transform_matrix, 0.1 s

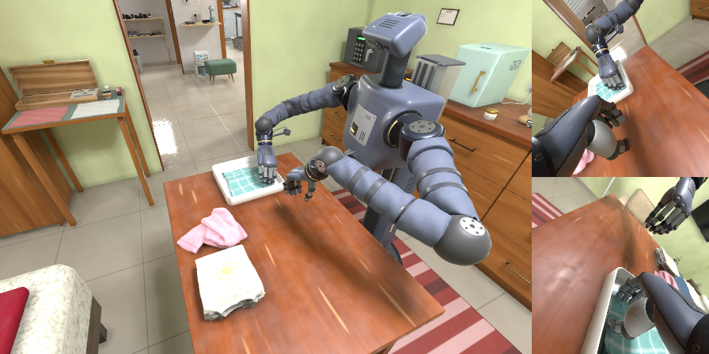R 443 -81 24, 12 4 -99, -6 100 3, 38, tips 15 20 124, 21 73 125, 4 73 126, -13 74 122, -27 76 109. L 382 157 123, 0 0 -100, -33 94 0, 28, tips 15 -25 124, 21 -68 125, 4 -68 125, -12 -69 121, -28 -70 109. Base. Camera 635 767 679, -17 -78 -60, -98 21 0
right matrix: -0.991 -0.056 0.119 0.443 -0.052 0.998 0.037 -0.081 -0.121 0.030 -0.992 0.024; gripper: 0.038; thumb: 0.015 0.020 0.124; index: 0.021 0.073 0.125; middle: 0.004 0.073 0.126; ring: -0.013 0.074 0.122; little: -0.027 0.076 0.109
left matrix: -0.942 -0.334 0.001 0.382 -0.334 0.942 0.002 0.157 -0.001 0.002 -1.000 0.123; gripper: 0.028; thumb: 0.015 -0.025 0.124; index: 0.021 -0.068 0.125; middle: 0.004 -0.068 0.125; ring: -0.012 -0.069 0.121; little: -0.028 -0.070 0.109
base: 0.000 0.000 0.000

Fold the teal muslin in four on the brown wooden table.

right matrix: -0.991 -0.056 0.119 0.444 -0.052 0.998 0.037 -0.080 -0.121 0.030 -0.992 0.020; index: 0.021 0.073 0.126
left little: -0.028 -0.071 0.109
